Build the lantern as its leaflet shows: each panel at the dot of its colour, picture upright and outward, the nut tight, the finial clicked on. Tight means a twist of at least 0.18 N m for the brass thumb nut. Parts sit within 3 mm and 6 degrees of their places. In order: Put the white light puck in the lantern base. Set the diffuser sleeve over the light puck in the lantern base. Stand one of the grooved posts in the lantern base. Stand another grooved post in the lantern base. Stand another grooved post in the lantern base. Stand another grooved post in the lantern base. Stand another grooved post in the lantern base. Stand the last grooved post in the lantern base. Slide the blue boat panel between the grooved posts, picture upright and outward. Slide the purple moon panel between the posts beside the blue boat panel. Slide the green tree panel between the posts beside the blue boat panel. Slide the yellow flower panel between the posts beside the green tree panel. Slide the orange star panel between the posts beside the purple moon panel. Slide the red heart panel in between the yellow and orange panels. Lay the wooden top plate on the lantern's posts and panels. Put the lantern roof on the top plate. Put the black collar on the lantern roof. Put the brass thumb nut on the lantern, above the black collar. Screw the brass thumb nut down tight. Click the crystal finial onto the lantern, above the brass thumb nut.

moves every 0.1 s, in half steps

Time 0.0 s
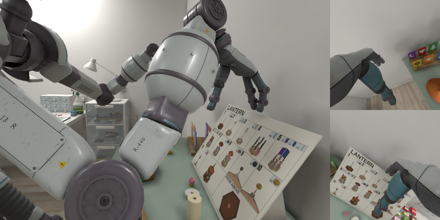C511 R552520381500600500599500515119t521486652i530630654m506630655e478551320 L511516539499600501401499485119t521514652i530370654m506370654e398531547

hold
R500492500 L500492500e497490503
R500474500e497480508 L500476500e491470506
R500454500500500497500e494462511 L499454501500500497500e487446507
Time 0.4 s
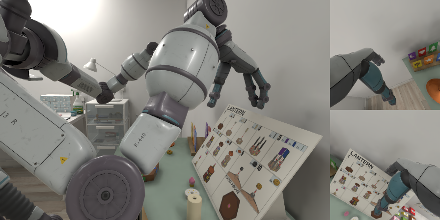C511 R553517381500600500599500515119t521486652i530630654m506630655e478549321 L511512539499600501401500485119t521513652i530370654m506370654e397529547

R497440500e493450513 L497440500e486434508
R497436500e496444513 L499434499e490430507
R500442500e493446510 L499442499e491436503
R501454501500500500500e486450506 L500454500e489444500
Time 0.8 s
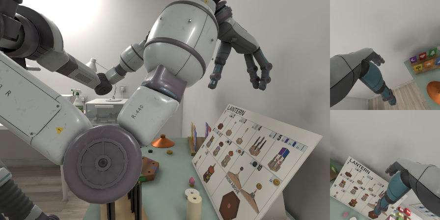C511 R552505381501600500599499515119t521486652i530630654m506630655e477537324 L510500539501600501401501485119t521514652i530370654m506370654e395514549

R500462500e480454503 L500462500500500500500e486448497
R500464500e477454503 L501464501e486448497
R499480499e470462501 L500478500e483452494
R500504500500500503500e472482503 L500502500500500503500e484470496
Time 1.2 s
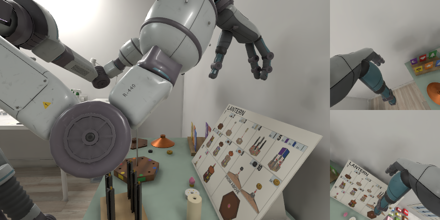C511 R552497381501600500599499515119t521486652i530630654m506630655e473528324 L510493540500600501401500485119t521514652i530370654m506370654e392503548

R501514501e484500504 L503512500
R501512501
L503498500
hold
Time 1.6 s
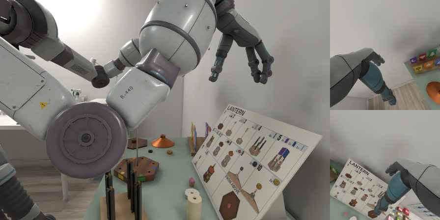C511 R553499381500600500599500515119t521486652i530630654m506630655e471528325 L511495540499600501401499485119t521514652i530370654m506370654e392502548

hold
B498502499
B494507498
B488514495
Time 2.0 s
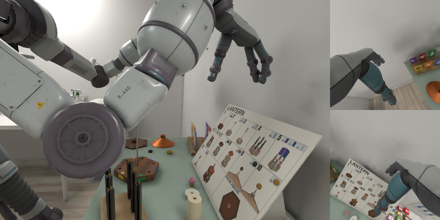C511 R551500381500600500599500515119t521486652i530630654m506630655e469528325 L510495540499600501401499485119t521514652i530370654m506370654e391502548

B483522493
B478528491
B475531490
R497498503 B473534489
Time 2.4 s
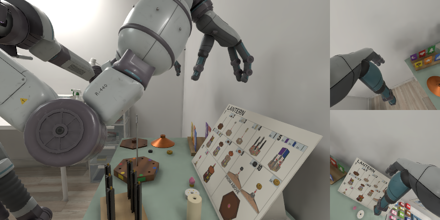C511 R539499387500600500599500512119t521486652i530630654m506630655e458528332 L502495547499600501401499488119t521514652i530370654m506370654e385502557

B472535489
B472535488
B473534489
B475531490
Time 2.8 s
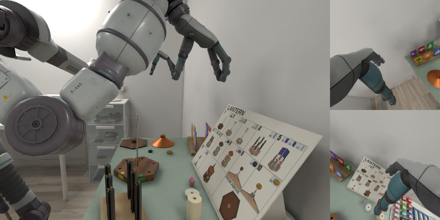C511 R525499394500600500600500509119t521486652i530630654m506630655e442528341 L494495554499600501400499491119t521514652i530370654m506370654e377502569

B478526492
B483521493
B489515495
B494507497
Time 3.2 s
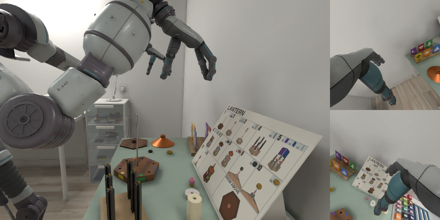C511 R517499398500600500600500507119t521486652i530630654m506630655e432528348 L489494559500600500400500493119t521514652i530370654m506370654e371502576

hold
hold
hold
hold
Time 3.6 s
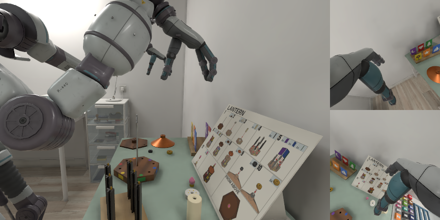C511 R518499397500600500600500507119t521486652i530630654m506630655e432528348 L490495558499600501400499493119t521514652i530370654m506370654e371502576

hold
hold
hold
hold
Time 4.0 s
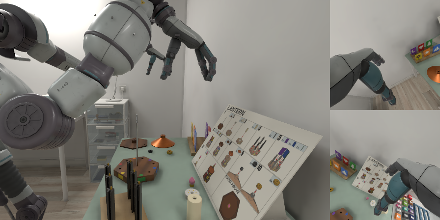C511 R518499397500600500600500507119t521486652i530630654m506630655e432528348 L489495559499600501400499493119t521514652i530370654m506370654e371502576

hold
Ri499500500m500498500
Ri497500500m500476498
Ri494500500m501446482
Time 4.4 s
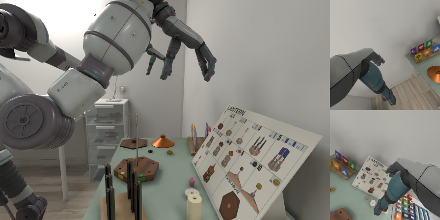C511 R518499397500600500600500507115t521486652i528629653m506613653e432528348 L489495559499600501400499493119t521514652i530370654m506370654e371502576

Ri493500499m502435454
Rm502454449
Rm502481465
hold
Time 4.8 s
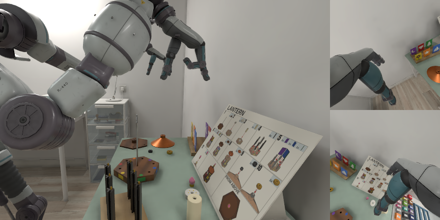C511 R518499397500600500600500507084t521486652i522626654m508556601e432528348 L489495558499600501400499493119t521514652i530370654m506370654e371502576

Rm500498492
Ri499499500m500500494
R501508499499494499500t500503501i500496501m500500496
R501518496496484499500t500507501i500494500
